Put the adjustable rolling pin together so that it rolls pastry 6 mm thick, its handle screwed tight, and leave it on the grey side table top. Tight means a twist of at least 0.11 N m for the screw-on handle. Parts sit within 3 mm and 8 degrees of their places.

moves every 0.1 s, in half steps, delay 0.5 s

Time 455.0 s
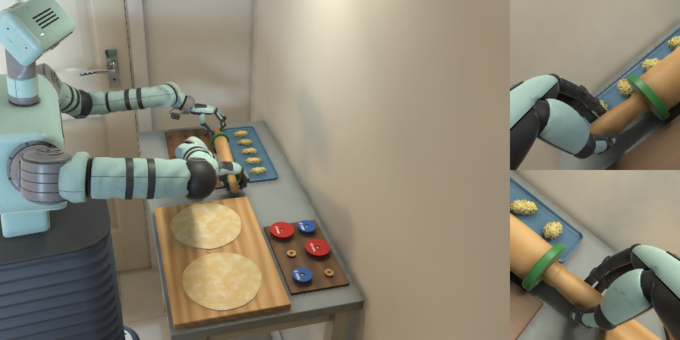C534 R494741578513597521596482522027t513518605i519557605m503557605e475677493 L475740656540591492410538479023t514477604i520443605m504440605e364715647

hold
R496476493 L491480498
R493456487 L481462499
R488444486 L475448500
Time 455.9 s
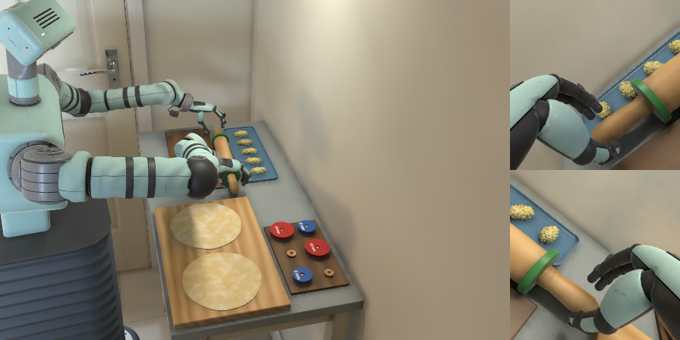C534 R493736577513597521596482522040t513513604i518565605m503565605e476674491 L474736657540591492410538479039t513487604i518435605m504434605e362713649

R467410483 L455414495
R469418485 L459418492e471448516
R479448489 L476448494
hold
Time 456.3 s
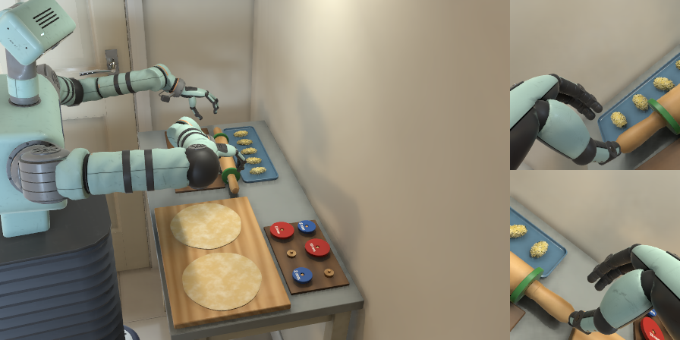C534 R489721574513597521596482522040t513513604i518565605m503565605e477664488 L467722656540591492410538479039t513487604i518435605m504434605e356705653

L500496498
hold
hold
hold
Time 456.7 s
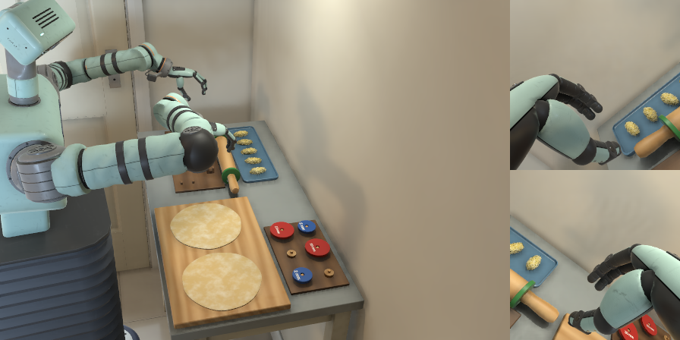C534 R482703571513597521596482522040t513513604i518565605m503565605e476652485 L458704655540591492410538479039t513487604i518435605m504434605e348693658

hold
R497494497 L498494499
hold
hold
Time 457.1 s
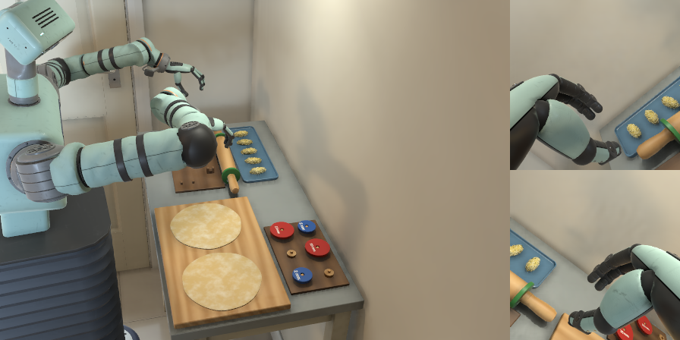C534 R482701570513597521596482522040t513513604i518565605m503565605e476650485 L457702655540591491410537479039t513487604i518435605m504434605e348692658

hold
hold
hold
hold
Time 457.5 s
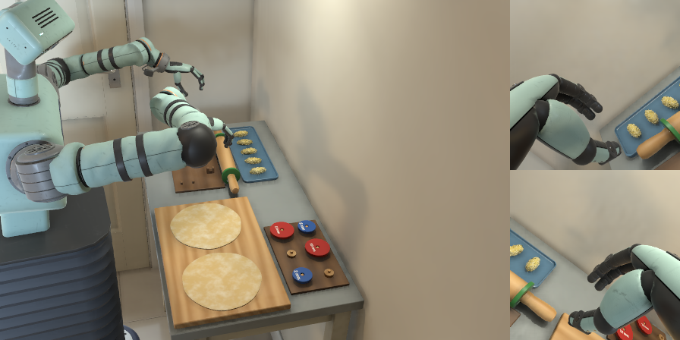C534 R481701570513597521596482522040t513513604i518565605m503565605e476650485 L457702655540591491410537479039t513487604i518435605m504434605e347692658

hold
hold
hold
hold
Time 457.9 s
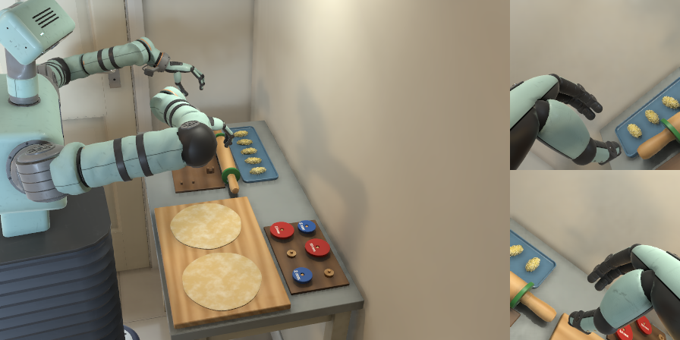C534 R481701570513597521596482522040t513513604i518565605m503565605e476650485 L457702655540591491410537479039t513487604i518435605m504434605e347692658

hold
hold
hold
hold
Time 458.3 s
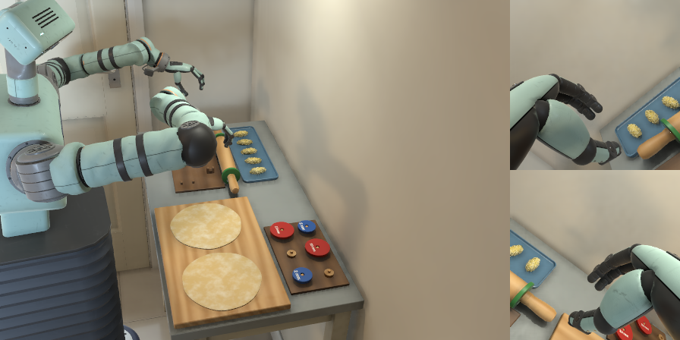C534 R481701570513597521596482522040t513513604i518565605m503565605e476650485 L457702655540591491410537479039t513487604i518435605m504434605e347692658

done
